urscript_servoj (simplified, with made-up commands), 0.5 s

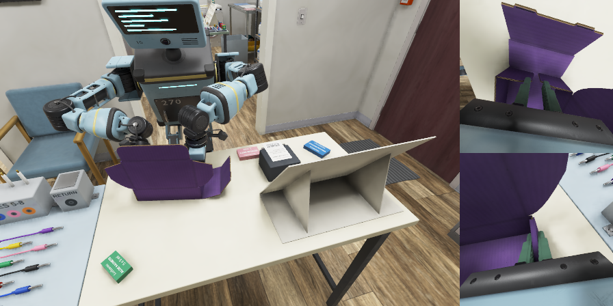R joints 119 35 -95 111 39 -83 87, 614 -154 43, 72 -11 -68, -12 -99 4, 9. L joints 136 12 -106 68 -72 84 -44, 606 69 70, 1 1 -100, 99 -12 1, 24. Torso joints 343. Base. Camera 1202 92 618, -77 10 -62, 15 99 -2
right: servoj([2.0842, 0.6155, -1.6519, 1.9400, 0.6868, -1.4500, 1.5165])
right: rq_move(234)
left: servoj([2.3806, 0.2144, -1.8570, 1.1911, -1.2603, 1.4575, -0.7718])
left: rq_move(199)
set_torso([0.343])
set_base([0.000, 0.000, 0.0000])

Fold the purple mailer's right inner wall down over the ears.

right: servoj([2.0953, 0.5726, -1.7077, 1.9001, 0.6835, -1.4839, 1.4853])
right: rq_move(203)
left: servoj([2.3606, 0.2092, -1.8656, 1.1815, -1.2645, 1.4471, -0.7791])
left: rq_move(197)
set_base([0.000, 0.000, -0.0003])
